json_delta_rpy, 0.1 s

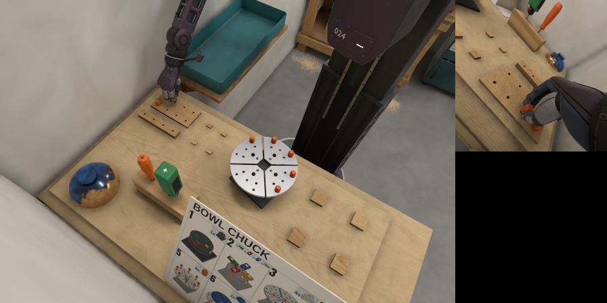R 453 -381 51, 0 0 -100, 91 41 0, 10, tips 13 27 105, 20 48 106, 6 50 106, -9 35 50, -18 34 46. Base. Camera 781 266 854, -35 -38 -86, -75 66 2

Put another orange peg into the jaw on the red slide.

{"arm": {"position": {"x": 0.7, "y": 14.5, "z": 7.9}, "grip": 0.00}}
